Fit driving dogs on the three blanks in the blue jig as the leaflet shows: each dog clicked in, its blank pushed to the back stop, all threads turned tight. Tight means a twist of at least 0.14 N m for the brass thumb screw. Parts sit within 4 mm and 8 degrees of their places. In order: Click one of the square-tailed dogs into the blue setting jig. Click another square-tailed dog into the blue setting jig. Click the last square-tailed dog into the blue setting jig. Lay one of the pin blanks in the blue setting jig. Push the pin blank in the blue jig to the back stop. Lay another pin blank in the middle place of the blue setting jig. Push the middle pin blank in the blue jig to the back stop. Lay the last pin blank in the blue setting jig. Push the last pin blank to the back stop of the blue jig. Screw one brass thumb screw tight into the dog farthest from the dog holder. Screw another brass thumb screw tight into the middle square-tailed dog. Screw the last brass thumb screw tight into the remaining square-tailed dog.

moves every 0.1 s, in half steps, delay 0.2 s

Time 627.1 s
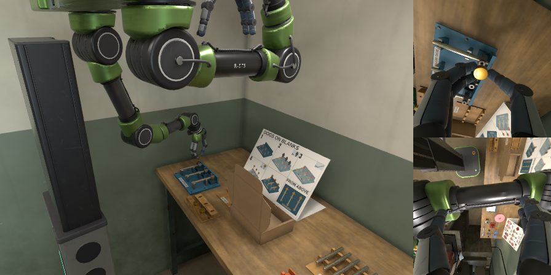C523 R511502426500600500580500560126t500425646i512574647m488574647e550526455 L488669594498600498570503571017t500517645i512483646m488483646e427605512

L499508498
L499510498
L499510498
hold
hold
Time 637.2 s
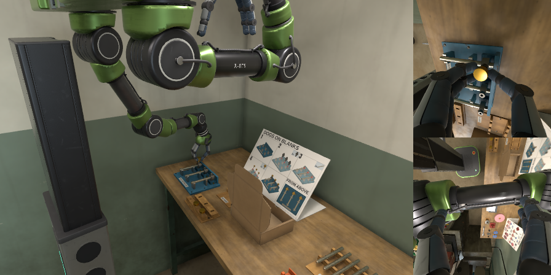C523 R511502426500600500580500560126t500425646i512574647m488574647e550526455 L488675594476597492591525534017t500518645i512483646m488484646e435598523

L497496492499650498500
L497496492499650498500
L495496494499650498500
L494496495497650500500
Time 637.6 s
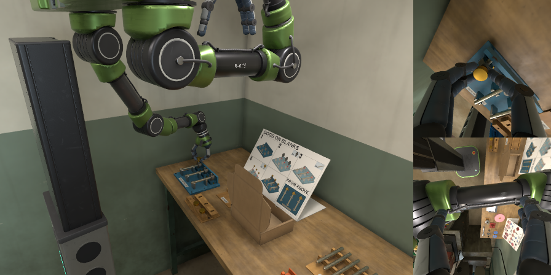C523 R511502426500600500580500560126t500425646i512574647m488574647e550526455 L488675593479597514580525445016t500517645i512483646m488484646e436597526

L494496495497650500500
L493496498497650500500
L493496498498650501500
L494496499498650501500
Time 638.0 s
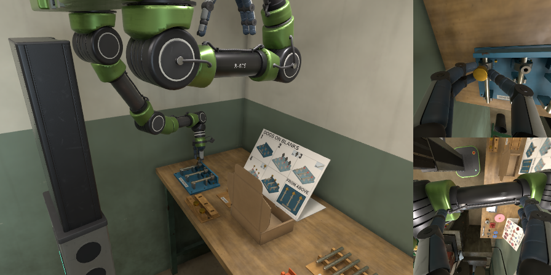C523 R511502426500600500580500560126t500425646i512574647m488574647e550526455 L488675593495597524520525405016t500517645i512483646m488484646e438596527

L494496499498650501500
L496496501498650501500
L497496502501650502500
L497496502501650502500
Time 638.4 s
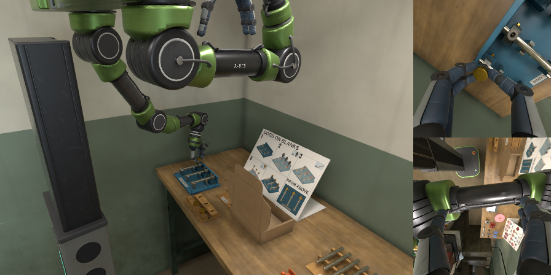C523 R511502426500600500580500560126t500425646i512574647m488574647e550526455 L487675593515597519441524423016t500517645i512483646m488484646e439595528

L498496504501652502500
L500496503501652502500
L500496503503652500500m500510496
L502496503503652500500
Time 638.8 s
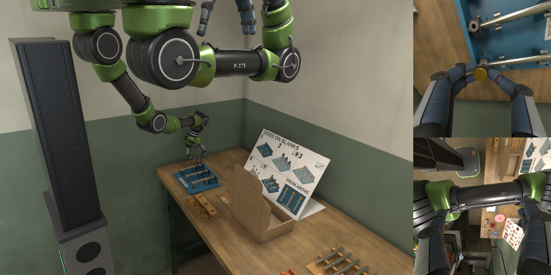C523 R511502426500600500580500560126t500425646i512574647m488574647e550526455 L487675594524597498403524504016t500517645i512483646m488484646e439595526

L504496502503652500500
L504496499504650499500
L504496499503650498500
L506496498503650498500
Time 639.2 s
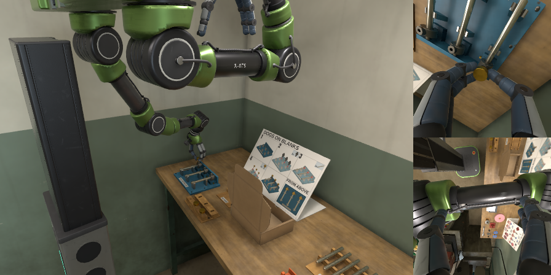C523 R511502427500600500580500560126t500425646i512574647m488574647e550526455 L487675594514597479440525576016t500517645i512483646m488484646e438597524

L506496498503640498500
L505496496503622498500
L503496498503590498500
L502496499502552496500
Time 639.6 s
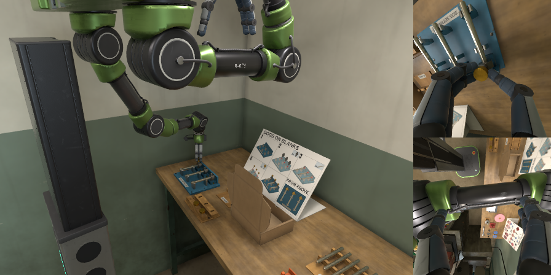C523 R511502427500600500580500560126t500425646i512574647m488574647e550526455 L488675594495597475516525595016t500518645i512484646m488485646e436598523

L502496499502524496500
hold
hold
hold
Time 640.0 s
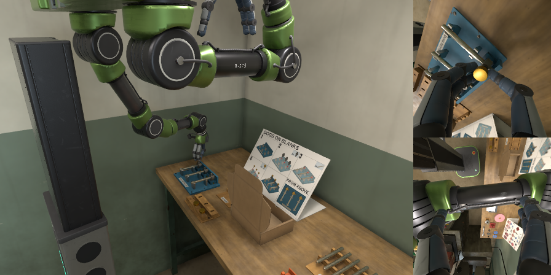C523 R511502426500600500580500560126t500425646i512574647m488574647e550526455 L488675594488597479545524586016t500517645i512484646m488485646e436598522

Lt500489496i500506498m500507497
L499496498500492500500t500496498i500502499m500503499
L497496500500470500500t500501500i500499500m500499500
L496496498500440500500t500502500i500498500m500498500
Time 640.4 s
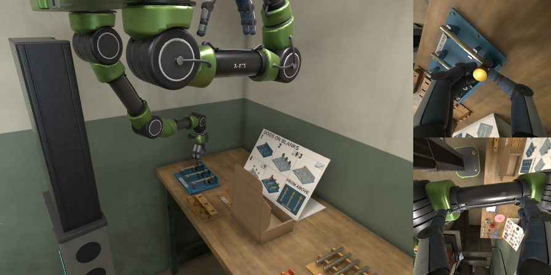C523 R511502426500600500580500560126t500425646i512574647m488574647e550526455 L488675594489597479545524586017t500517645i512483646m488484646e435599522

L493496498500406500500t500503500i500497500m500497500
L493498498500380500500t500503500i500497500m500497500
L493498498500364500500
L493498498503356500500t500502500
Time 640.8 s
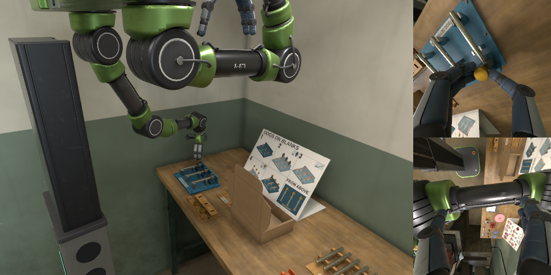C523 R511502426500600500580500560126t500425646i512574647m488574647e550526455 L487675594499597475502525597024t500521645i512480646m488481646e436598523

L493498498503354500500t500501500
L493498498501354502500m500499500
L495498496501354502500i500499500m500498500
L496498495500354503500
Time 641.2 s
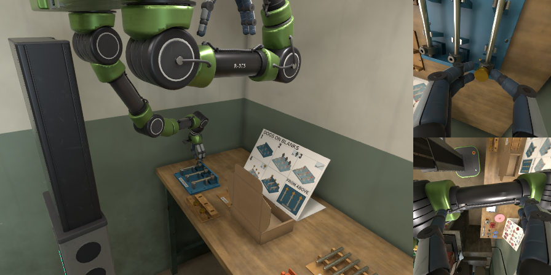C523 R511502426500600500580500560126t500425646i512574647m488574647e550526455 L487675594518597483430525567027t500523645i512479646m488479646e438597524

L497498492498352501500i500498500
L497498492498354501500t500501500
L497498492498354501500
L500496493498354501500
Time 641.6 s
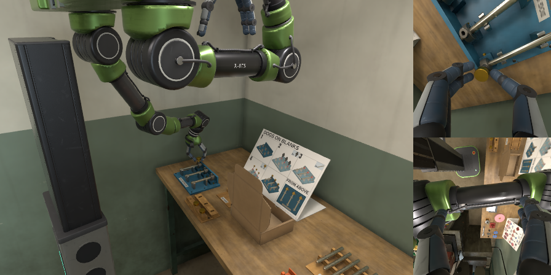C523 R511502426500600500580500560126t500425646i512574647m488574647e550526455 L487675593525597499403525502028t500523645i512478646m488478646e439596526

L501496494498354501500
L500498493498354501500
L501498494498354501500
L502498493498354501500
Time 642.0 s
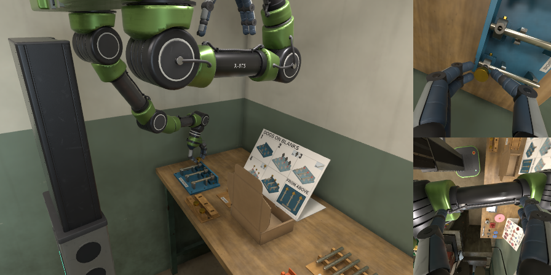C523 R511502426500600500580500560126t500425646i512574647m488574647e550526455 L488675593515597520441525423029t500524645i512477646m488478646e439594528

L504498495499354498500
L503498498499352498500
L503498498499352498500
L503496500499352498500
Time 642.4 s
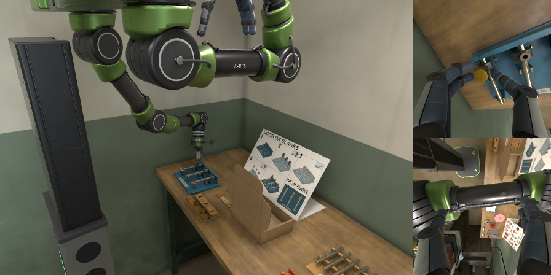C523 R511502426500600500580500560126t500425646i512574647m488574647e550526455 L488675593498597525508525403029t500524645i512477646m488478646e439595528

L503498500499354498500
L503498500499354498500
L501498502500354497500
L501498502502354499500
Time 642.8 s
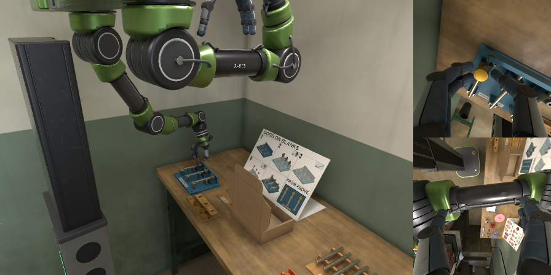C523 R511502426500600500580500560126t500425646i512574647m488574647e550526455 L488675593479597512583525450029t500524645i512477646m488478646e437597526

L500498503502354499500
L500498503502358499500
L500498503500372497500
L500498503503396498500
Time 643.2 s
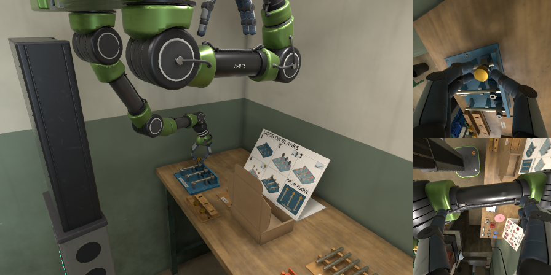C523 R511502426500600500580500560126t500425646i512574647m488574647e550526455 L488675594476597492592525529029t500524645i512477646m488478646e435598524

L501496502503432498500
hold
hold
L499498496500496500500
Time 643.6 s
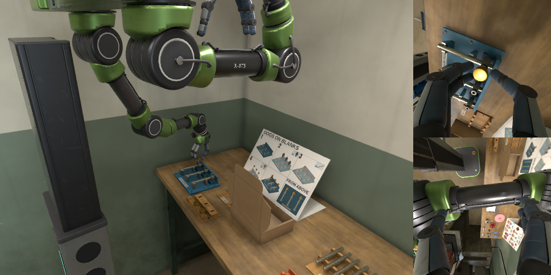C523 R511502426500600500580500560126t500425646i512574647m488574647e550526455 L488674594483597484570523568029t500524645i512477646m488478646e435599523

hold
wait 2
Lt500496500i500504500m500505500
L499498498500502500500
Lt500496500i500504500
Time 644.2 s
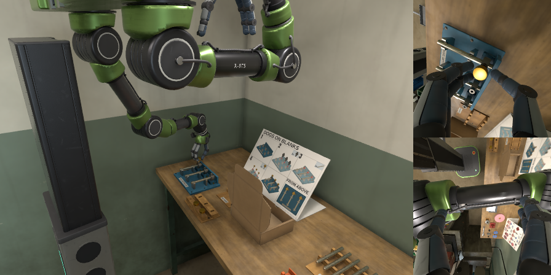C523 R511502426500600500580500560126t500425646i512574647m488574647e550526455 L488674594483597483568523569028t500523645i512478646m488478646e435599522

L499498498500504500500t500496500i500504500m500505500
L499498498500514500500t500496500i500504500
L498498497500530500500t500501500i500500501m500501500
L499500496500568500500t500495498i500504498m500504498
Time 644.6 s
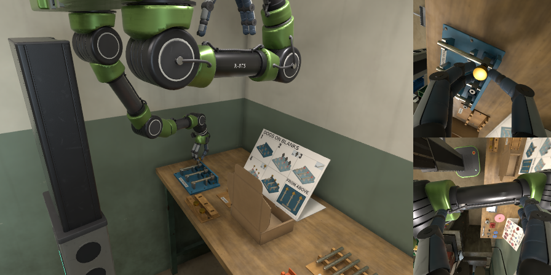C523 R511502426500600500580500560126t500425646i512574647m488574647e550526455 L488674594483597484570524568020t500519645i512481647m488483647e435599522

L500500493500606500500t500490496i500508497m500508497
L500498493500634500500m500506497
L500498493500646500500t500490496i500506498m500506498
L500496493499650498500t500489496i500507498m500507498
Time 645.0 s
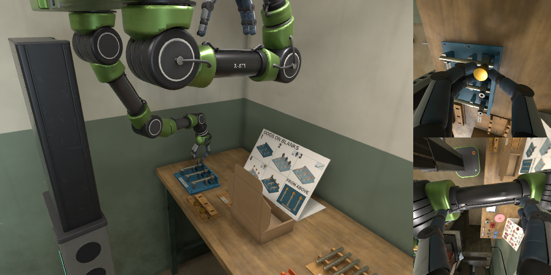C523 R511502426500600500580500560126t500425646i512574647m488574647e550526455 L488675593477597492591525534017t500518645i512483646m488485646e435598523

L498496491499650498500t500487495i500508497m500508497
L497496492499650498500
L497496492499650498500t500486495i500509497m500509497
L495496494499650498500
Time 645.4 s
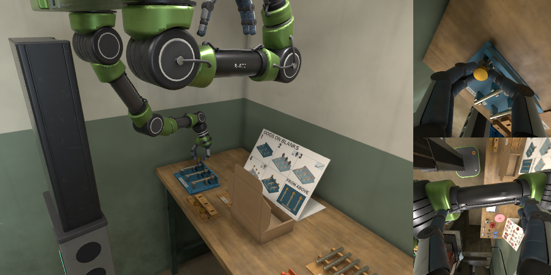C523 R511502426500600500580500560126t500425646i512574647m488574647e550526455 L488675593479597514580525445017t500518644i512483646m488485646e436597525

L495496496497650500500
L495496496497650500500
L493496498498650501500
L494496499498650501500
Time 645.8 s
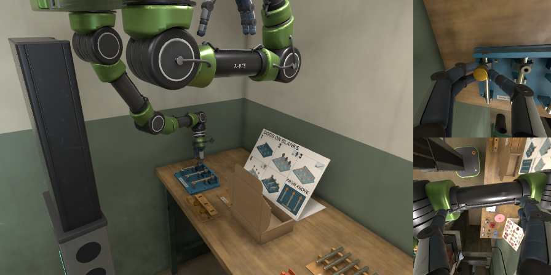C523 R511502426500600500580500560126t500425646i512574647m488574647e550526455 L487675593495597524520525405016t500517644i512483646m488485646e437596527

L494496499498650501500
L496496501500650503500
L496496501501650502500
L497496502501652502500
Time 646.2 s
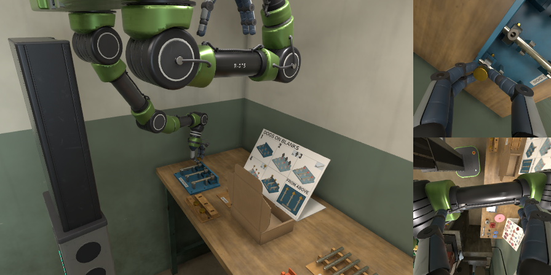C523 R511502426500600500580500560126t500425646i512574647m488574647e550526455 L487675593517597517434524429016t500517644i512483646m488485646e439595528

L497496502501652502500
L500496503502652503500
L500496503504652502500
L501496502503652500500
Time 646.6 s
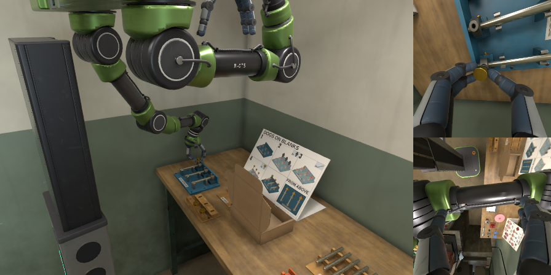C523 R511502427500600500580500560126t500425646i512574647m488574647e550526455 L487675594525597501403525494016t500517644i512483646m488485646e439595527

L503496500503652500500
L503496500503652500500
L504496499504650499500
L504496499504650499500
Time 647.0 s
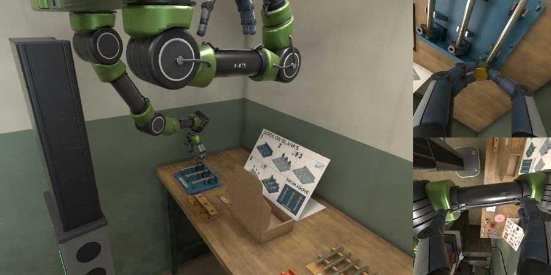C523 R511502427500600500580500560126t500425646i512574647m488574647e550526455 L487675594517597481433525569016t500518645i512484646m488485646e438596525

L504496499504648499500
L503496498503632498500
L503496498503608498500
L502496499505570496500
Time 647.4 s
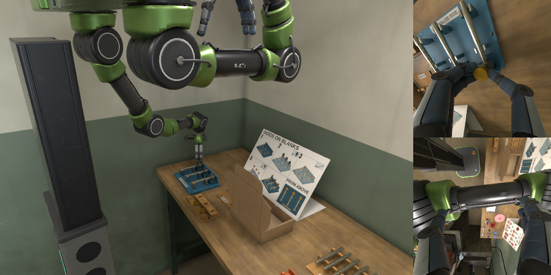C523 R511502427500600500580500560126t500425646i512574647m488574647e550526455 L488675594495597475517526595016t500518645i512484646m488485646e436598523

hold
L500496500503514498500
hold
hold
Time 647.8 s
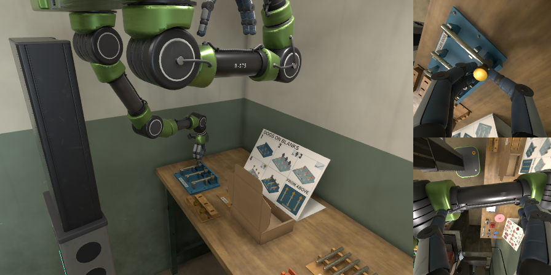C523 R511502426500600500580500560126t500425646i512574647m488574647e550526455 L488675594488597479544524586016t500518645i512484646m488485646e436599522

hold
Lt500493498i500504499m500505499
L499496498500492497500t500501500i500501500m500501500
L497496500499470498500t500502500i500499500m500499500
L494498499500440500500t500503500i500497500m500497500
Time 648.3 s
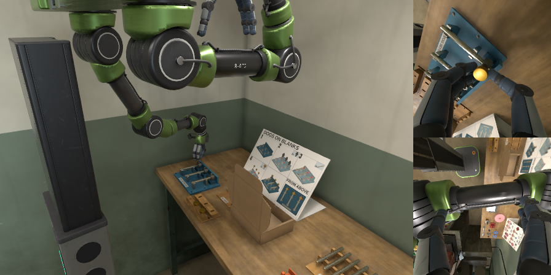C523 R511502426500600500580500560126t500425646i512574647m488574647e550526455 L488675594488597479545524586017t500518645i512483646m488485646e436599522

L494498499500406500500t500503500i500496500m500496500
L494498499500380500500
L494498499503364500500
L494498499503356500500
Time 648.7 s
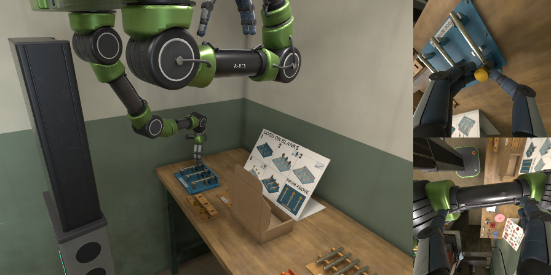C523 R511502426500600500580500560126t500425646i512574647m488574647e550526455 L487675594499597475502525597025t500522645i512480646m488481646e436598523

L493498498501354502500i500499500m500498500
L493498498501352502500i500499500m500497500
L494498495501352502500t500501500
L496498495501354502500i500499500
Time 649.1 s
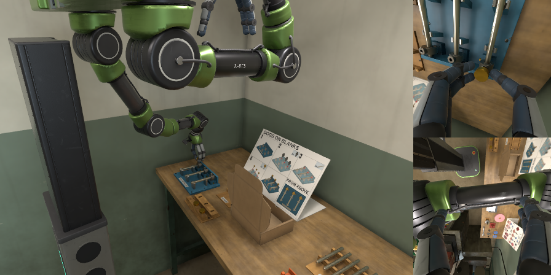C523 R511502426500600500580500560126t500425646i512574647m488574647e550526455 L487675594516597481438525574026t500523645i512479646m488480647e437597523

L497498492498354501500
L498496494498354501500
L497498492498354501500
L500496493498354501500
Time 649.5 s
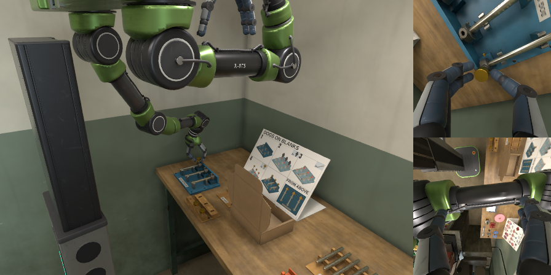C523 R511502426500600500580500560126t500425646i512574647m488574647e550526455 L487675593525597500403525502029t500524645i512478646m488477647e439596526

L500498493498354501500
L501498494498354501500
L501498494498354501500
L504498495497354500500
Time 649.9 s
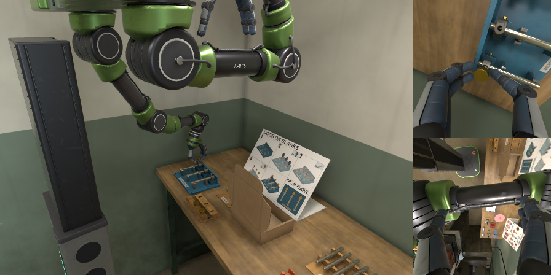C523 R511502426500600500580500560126t500425646i512574647m488574647e550526455 L488675593515597520441525423029t500524645i512478646m488477647e440594528

L504498495499354498500
L502498496499354498500
L503498498499352498500
L503496500499352498500
